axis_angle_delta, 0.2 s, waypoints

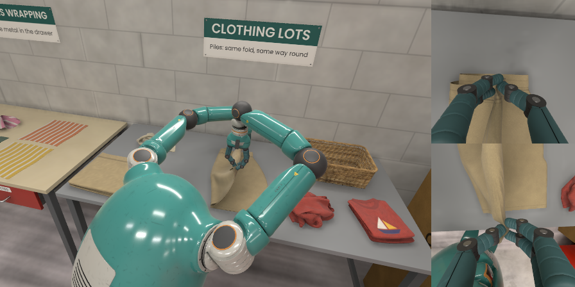R 398 39 231, -1 0 -100, 58 -81 0, 0, tips 0 -4 145, 12 10 146, -12 9 146. L 737 295 89, 28 20 -94, 58 -81 0, 0, tips 0 -1 144, 12 -8 148, -12 -20 145. Base. Camera -232 -498 828, 59 62 -52, 74 -67 4

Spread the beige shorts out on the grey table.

right position: -0.1 0.2 0.0; rotation: -0.75 -0.66 0.07 0.2; thumb: 0.0 2.5 -1.6; index: 0.0 -2.0 -1.0; middle: 0.0 -1.9 -0.9
left position: -0.1 0.1 0.0; rotation: -0.53 -0.84 -0.14 0.1; gripper: 0.0; thumb: 0.0 -0.9 -0.5; index: 0.0 1.5 -0.7; middle: 0.0 0.0 0.0
base: 0.3 -0.3 0.0
